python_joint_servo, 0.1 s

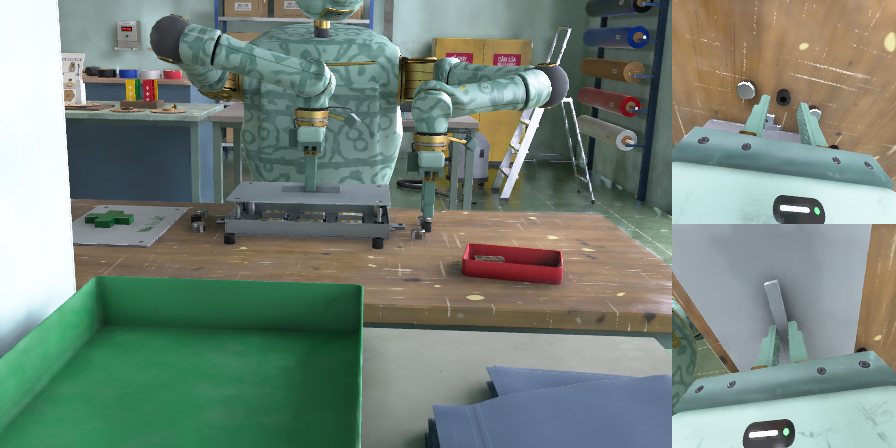R joints 122 12 -105 107 -103 88 -24, 429 2 86, 0 0 -100, 100 0 0, 14. L joints 108 57 -99 123 119 -100 7, 449 239 47, 0 0 -100, 100 0 0, 39. Torso joints 206. Base. Camera 1954 113 377, -97 -4 -24, -4 100 2
right.servo_j([2.122, 0.203, -1.840, 1.875, -1.793, 1.540, -0.422])
right.gripper.move(0.014)
left.servo_j([1.878, 0.991, -1.734, 2.140, 2.072, -1.754, 0.122])
left.gripper.move(0.039)
torso.move(0.206)
base.move(0.000, 0.000, 0.000)

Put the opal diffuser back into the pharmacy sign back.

right.servo_j([2.116, 0.194, -1.849, 1.865, -1.793, 1.543, -0.426])
right.gripper.move(0.000)
